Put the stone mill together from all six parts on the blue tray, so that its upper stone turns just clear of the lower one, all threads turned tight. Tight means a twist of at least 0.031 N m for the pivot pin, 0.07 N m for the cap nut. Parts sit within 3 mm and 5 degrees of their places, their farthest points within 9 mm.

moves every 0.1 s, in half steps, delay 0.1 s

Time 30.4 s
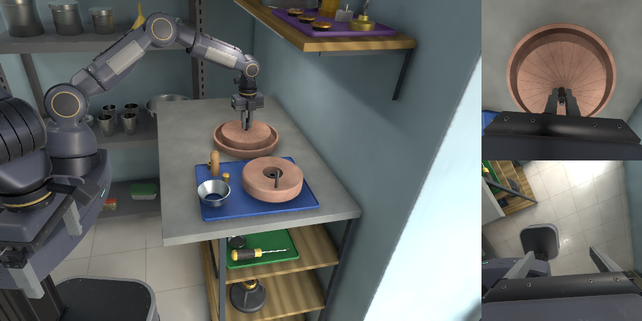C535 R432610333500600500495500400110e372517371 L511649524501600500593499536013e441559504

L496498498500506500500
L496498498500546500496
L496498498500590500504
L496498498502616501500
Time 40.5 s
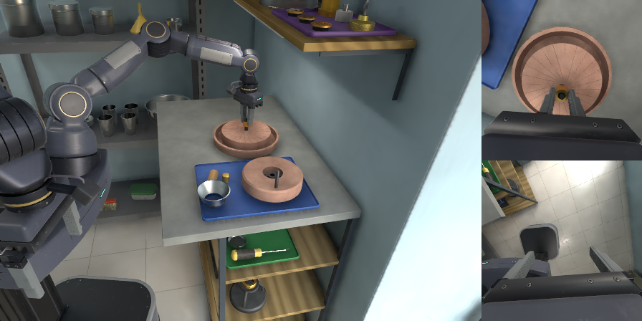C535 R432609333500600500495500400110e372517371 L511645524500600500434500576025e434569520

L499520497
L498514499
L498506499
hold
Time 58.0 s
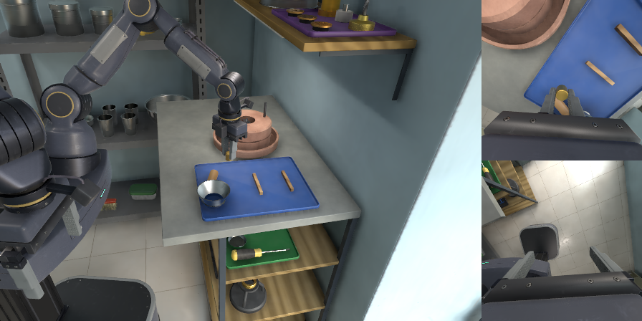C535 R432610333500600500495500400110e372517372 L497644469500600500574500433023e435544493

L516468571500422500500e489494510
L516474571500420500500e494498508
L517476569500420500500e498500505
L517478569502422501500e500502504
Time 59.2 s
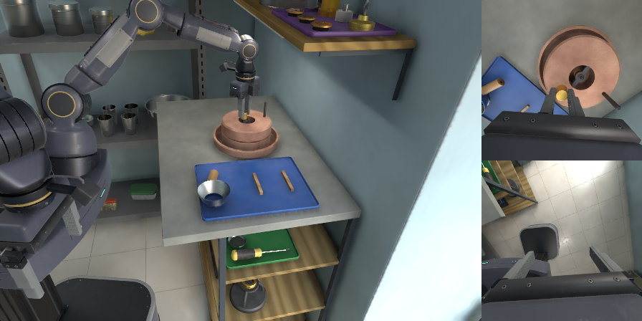C535 R432610333500600500495500400110e372517371 L509630513500600500555500584023e435545496

L512502551500442500500
L509512539500456500500
L505520522502472501500e510524511
L500524509e507516510
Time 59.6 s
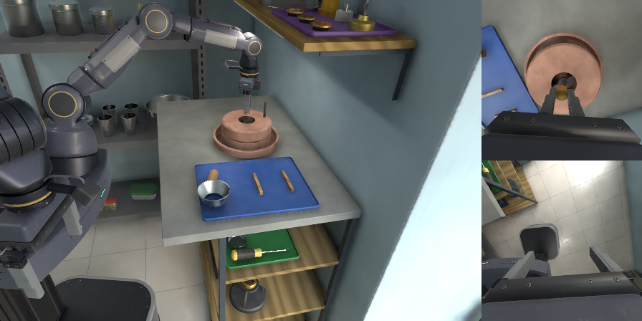C535 R432610333500600500495500400110e372517371 L511631524500600500519500598023e440551498

L497518501501498498500e503506503
L498508499
hold
L499498497500500500500
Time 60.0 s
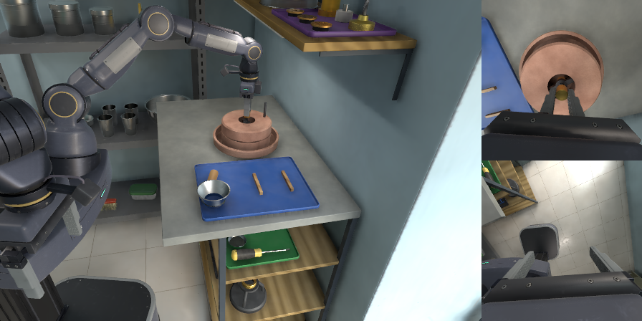C535 R432610333500600500495500400110e372517371 L511635524500600500516500599023e440553499

hold
L496500498
L496504498
L496506498
L496508498
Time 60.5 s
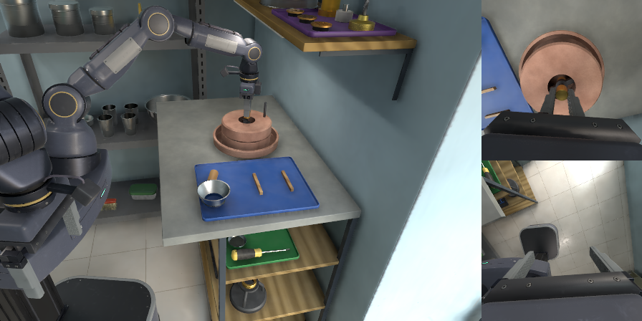C535 R432610333500600500495500400110e372517372 L511636524500600500516500599023e440553499

L496510498
L498510499
L498510499
L498508499
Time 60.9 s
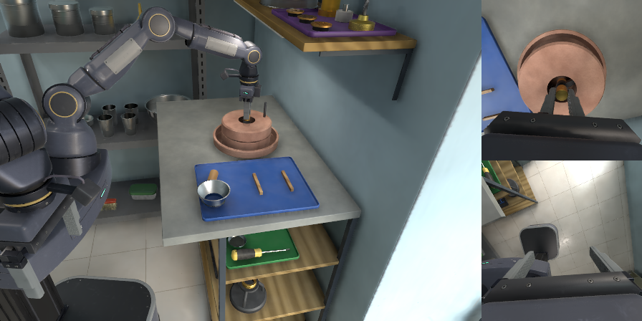C535 R432610333500600500495500400110e372517371 L511638524500600500516500599023e441554499

L498506499
L496504498
hold
hold
L496504498499548502500
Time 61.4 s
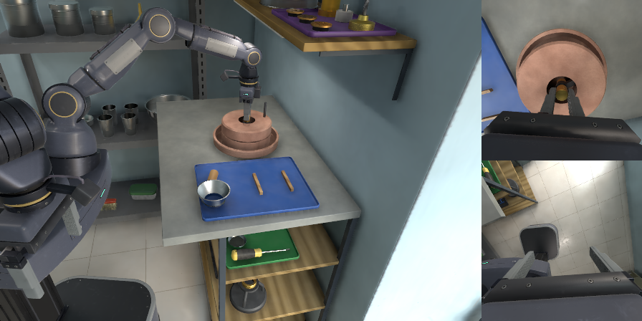C535 R432610333500600500495500400110e372517371 L511639524501600500516500599023e441554499

L496506498500596500500
L496506498500618500500
L496506498500620500500
L498506499499620502500
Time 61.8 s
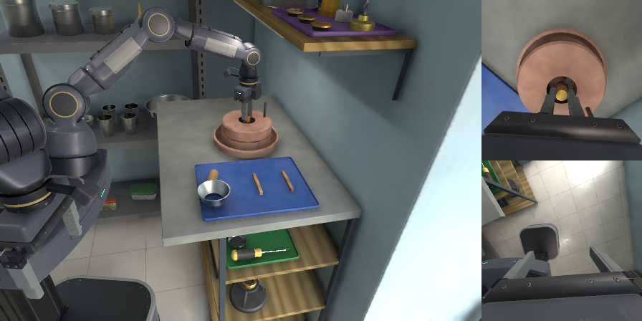C535 R432610333500600500495500400110e372517371 L511639524501600500565499576023e440555501

L498506499499620502500e494514524
L498506499500622500500
L498506499500620500500
L498506499500622500500
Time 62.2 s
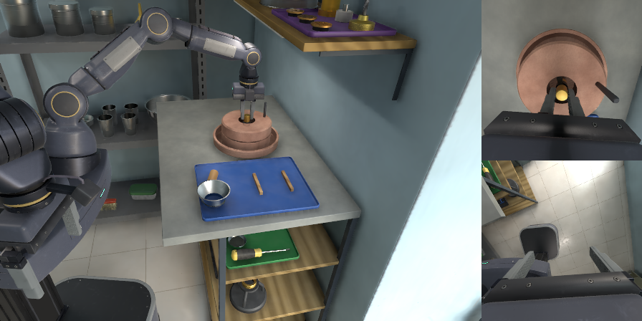C535 R432610333500600500495500400110e373517371 L511639524500600500600500500023e439556506

L498506499500624500500
L498506499500624500500
L499506497500620500500e493516521
L499506497500620500500
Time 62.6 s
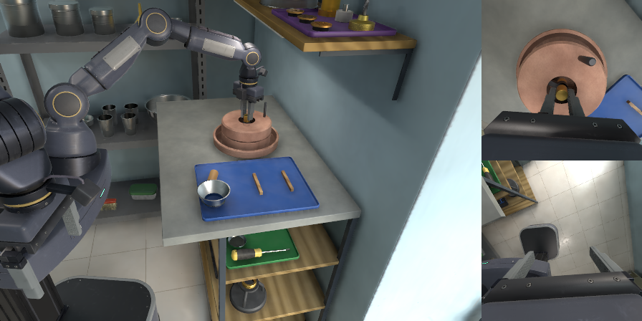C535 R432610333500600500495500400110e373517371 L511639524500600500563500422023e438558509

L499506497500624500500
L499506497500620500500
L499506497500622500500
L499506497500622500500
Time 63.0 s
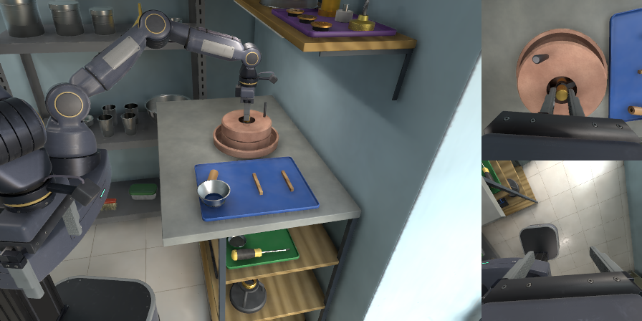C535 R432610333500600500495500400110e373517371 L511639524500600500483500402023e436560512

L499506497500620500500
L499506497500622500500e495518520
L499506497500622500500
L497506497498624499500
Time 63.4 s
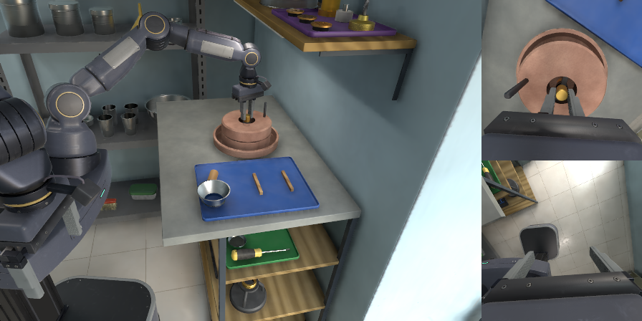C535 R432610333500600500495500400110e373517371 L511639524500600501414500450023e435563515

L497506497500622500500
L497506497500622500500
L497506497499622502500
L497506497499622502500e498522514
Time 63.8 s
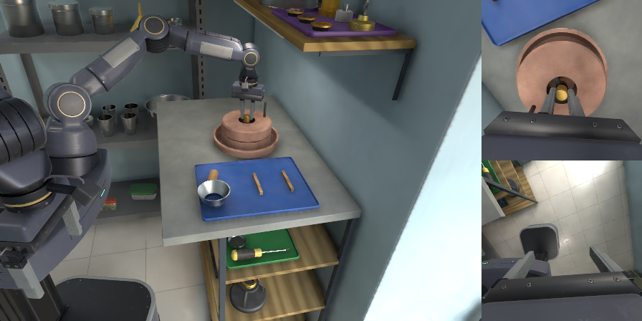C535 R432610333500600500495500400110e373517371 L511639524501600501406500535023e434565518

L497506497499614502500
L497506497500574500500
hold
hold
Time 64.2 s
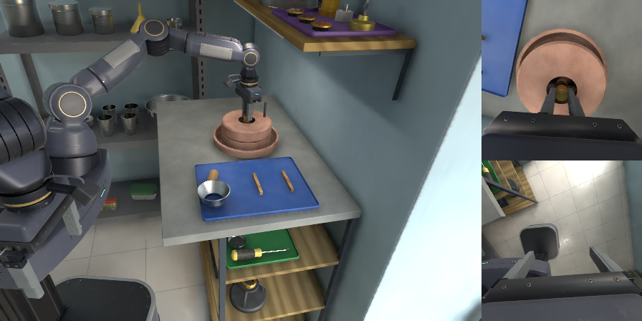C535 R432610333500600500495500400110e372517371 L511639524500600501454500589023e434568520

L497504497499502502500
hold
hold
L498498499500500500500
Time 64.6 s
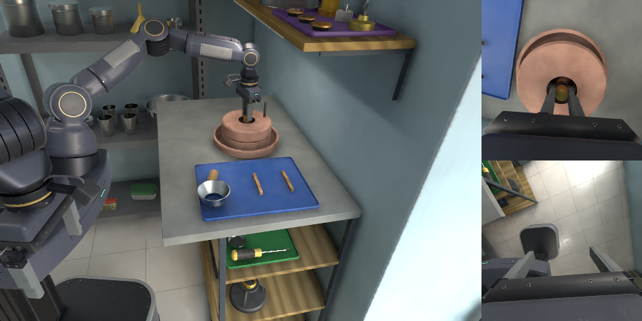C535 R432610333500600500495500400110e372517371 L511639524500600500456500590023e434568520

hold
hold
hold
L498498499500500500510
L498498499500500500509
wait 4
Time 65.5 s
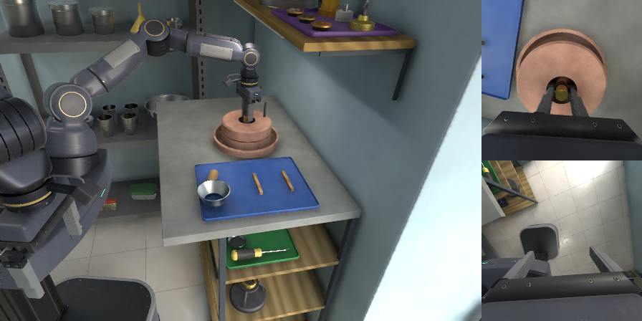C535 R432610333500600500495500400110e372517371 L511639524500600500456500590032e434568520

L497498497500498500500
L497500497500464500500
L497504497500420500500
L496502498500394500500
L498498499501386498500
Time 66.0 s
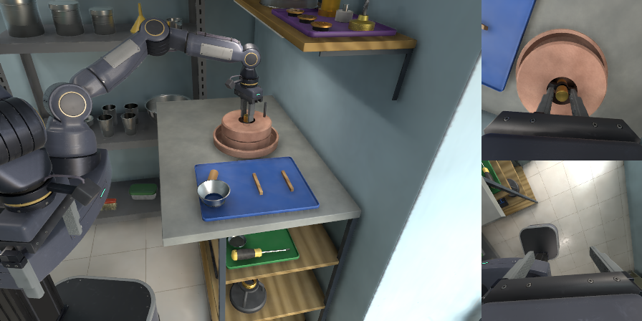C535 R432610333500600500495500400110e372517371 L511640524500600500434500575032e434567519

L498496499501386498500
L496498498500390500500e503494493
L497498497500386500500
L499498497500388500500
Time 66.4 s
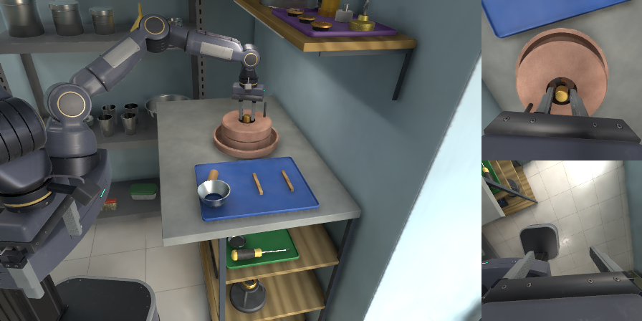C535 R432610333500600500495500400110e372517371 L511640524500600500400500502032e435564517

L498496499500388500500
L498496499500386500500
L498496499500388500500
L498498499500388500500
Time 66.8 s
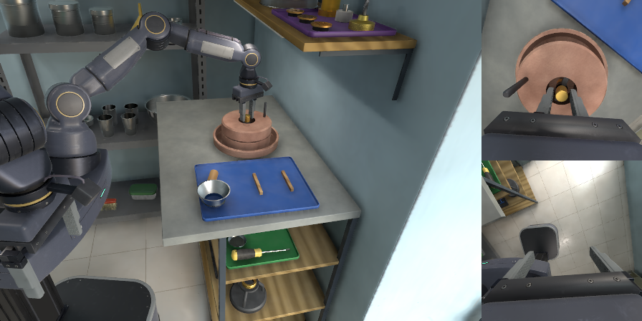C535 R432610333500600500495500400110e372517371 L511640524500600500430500429032e436562514

L498498499500388500500e504494491
L498496499501386498500
L498496499501386498500
L497498497500388500500
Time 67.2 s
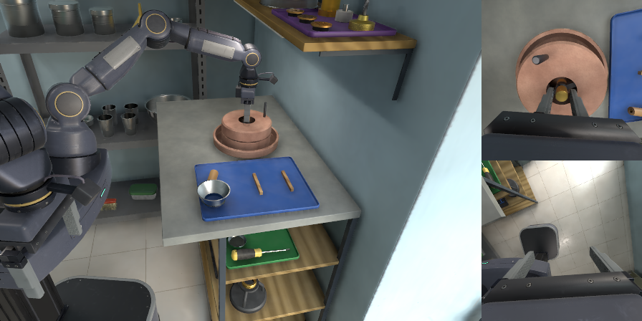C535 R432609333500600500495500400110e372517371 L511640524500600500504500400032e437560512

L496498498500386500500
L498498499500386500500
L498496499500390500500e505498489
L498498499500390500500
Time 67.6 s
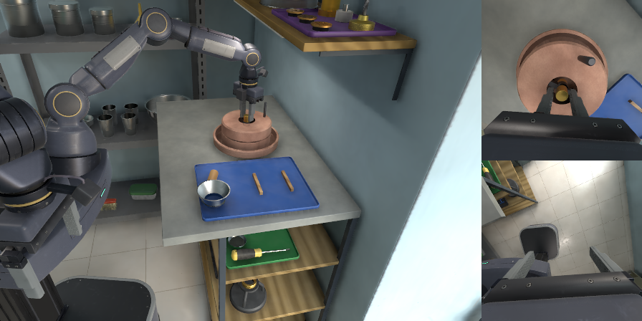C535 R432610333500600500495500400110e372517371 L511640524500600500577500436032e438557508

L498498499501386498500
L499496497501390498486
L496496498500426500500
L498498499500468500500
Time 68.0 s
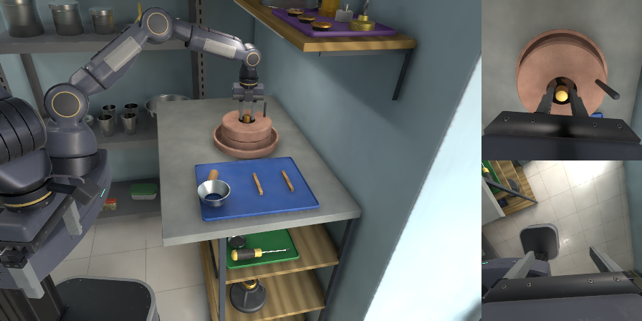C535 R432610333500600500495500400110e372517371 L511640524500600500599500511032e439556505

hold
L498498499500500500500
hold
L498498499500502500494
L498498499500536500500
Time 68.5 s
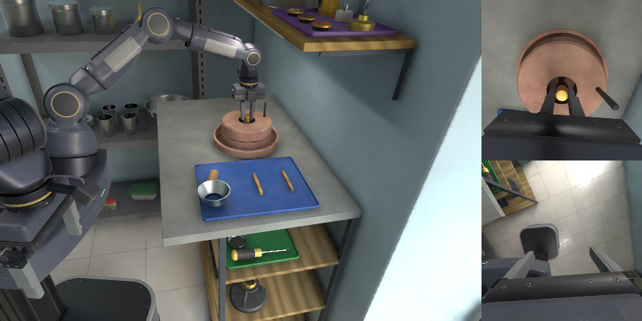C535 R432610333500600500495500400110e372517371 L511639524500600500597500525023e439556504

L498498499500580500500
L498498499500608500500
L498498499500612500500
L498498499500614500500
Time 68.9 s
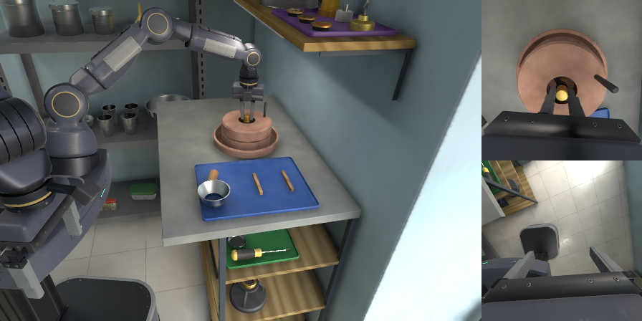C535 R432610333500600500495500400110e372517371 L511639524500600500598500478023e439557506

L498498499500614500500e492512523
L498498499500612500500
L498498499500614500500
L499498497500614500500
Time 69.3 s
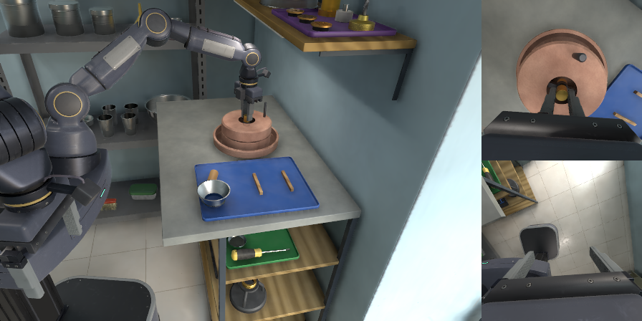C535 R432609333500600500495500400110e372517371 L511639524500600500550500414023e437559510

L499498497500612500500
L499498497500612500500
L499498497500612500500
L499498497500614500500
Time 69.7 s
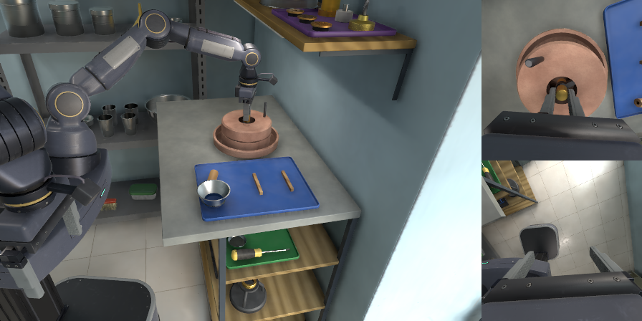C535 R432610333500600500495500400110e372517371 L511639524500600500471500404023e436560513

L499498497500614500500e494516517
L499498497500612500500
L499498497500610500500
L499498497500612500500
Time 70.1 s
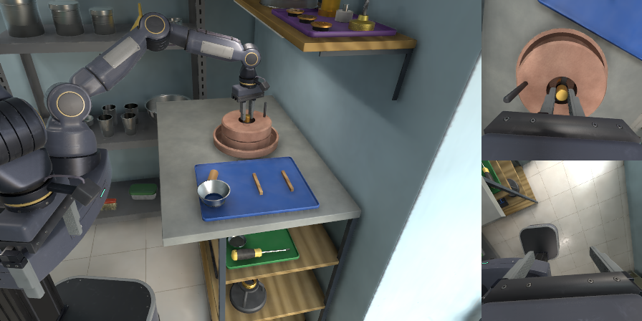C535 R432610334500600500495500400110e372517371 L511640524500600500410500456023e435563516

L497498497500614500500
L497498497500612500500
L497498497500614500500
L497498497500614500500e498520514
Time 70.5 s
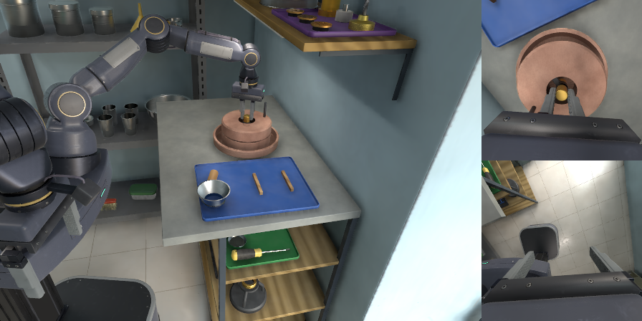C535 R432610334500600500495500400110e372517371 L511640524500600501407500536023e434565518

L497498497500608500500
L497498497499576502500
L497498497499534502500
hold
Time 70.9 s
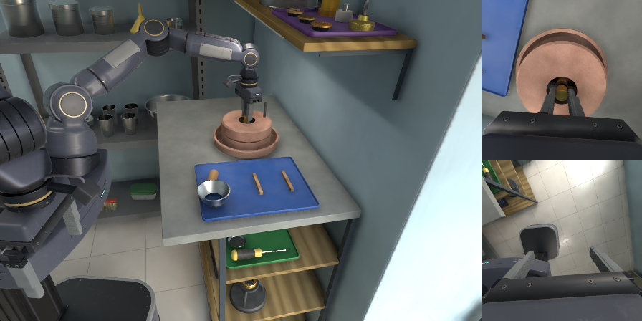C535 R432609334500600500495500400110e372517372 L511640524500600500454500589023e434568520

hold
L497498497500498500510
L497498497500498500509
hold
hold
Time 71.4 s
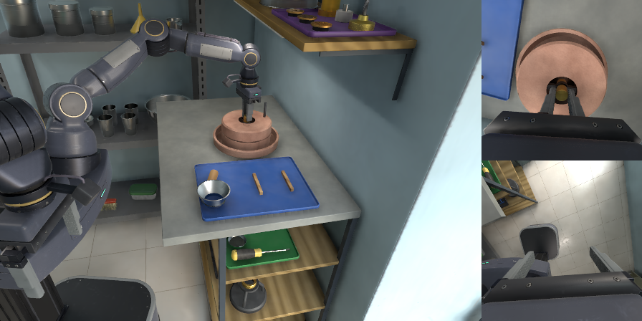C535 R432610334500600500495500400110e372517372 L511640524500600500456500590029e434568520

L498498499500496500500
L497498501500464500500
L498498499500420500500
L498498499500394500500
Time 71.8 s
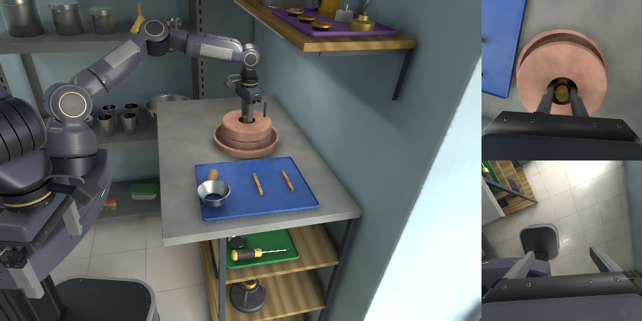C535 R432610333500600500495500400110e372517371 L511640524500600500447500585032e434568520

L498498499501386498500
L498498499501386498500
L496496498500388500500e503492493
L496496498500386500500
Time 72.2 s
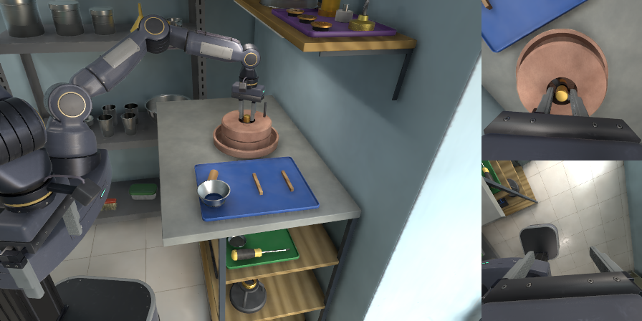C535 R432610333500600500495500400110e372517371 L511640524501600500403501523032e434565517

L498498499500388500500
L499498497500388500500
L499498497500388500500
L498498499500388500500
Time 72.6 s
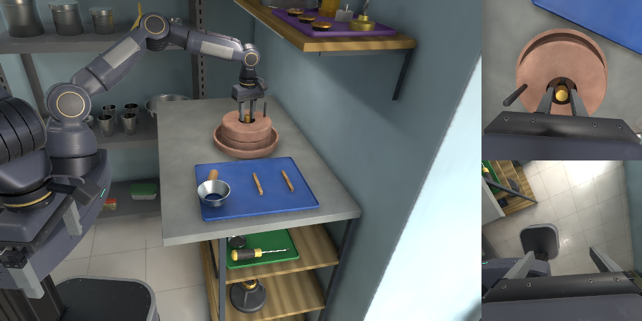C535 R432610333500600500495500400110e372517371 L511640524500600500417500444032e435562515

L497498501500386500500e504494491
L498496499500388500500
L496498498500388500500
L498498499500388500500
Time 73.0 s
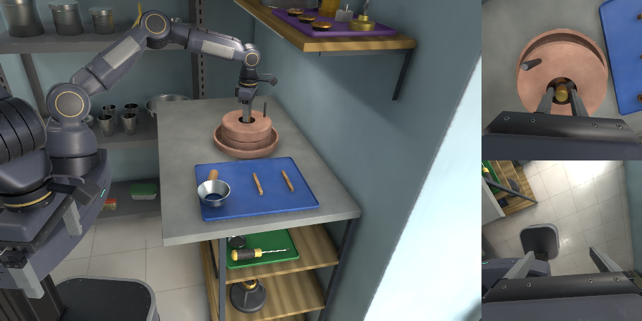C535 R432609333500600500495500400110e372517371 L511640524500600500484500401032e436560513

L499498497500388500500
L498498499501388498500
L496496498501386498500
L496496498500386500500e505496489
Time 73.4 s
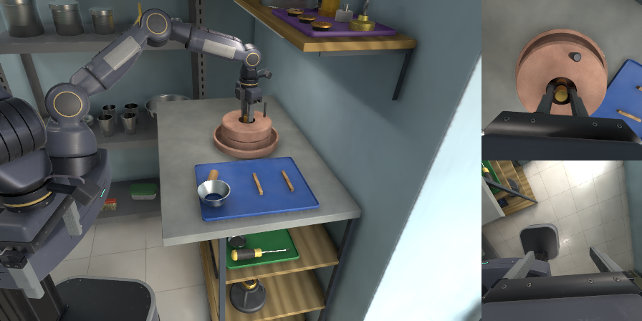C535 R432610333500600500495500400110e372517371 L511640524500600500561500421032e438558509

L499498497500388500500
L498500499500388500500
L498498499500390500485
L498498499500424500500
